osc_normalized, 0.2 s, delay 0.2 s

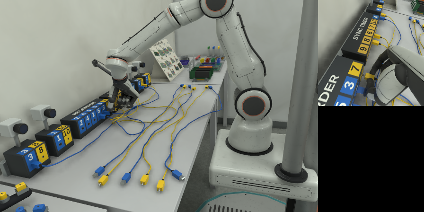R 662 -38 31, 39 18 -90, -9 -97 -23, 1, tips 25 51 154, 26 83 156, 9 64 89, -14 61 79, -31 59 72. Base. Camera 86 826 429, 35 -87 -36, -94 -34 -8

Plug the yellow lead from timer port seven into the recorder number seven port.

[0.022, -0.003, 0.000, 0.000, 0.000, 0.000, 1.00, 0.000, 0.000, 0.000, 0.000, 0.000, 0.000, 0.000, 0.000, 0.000, 0.000, 0.000, 0.000, 0.000, 0.000, 0.000, 0.000, 0.000, 0.000]
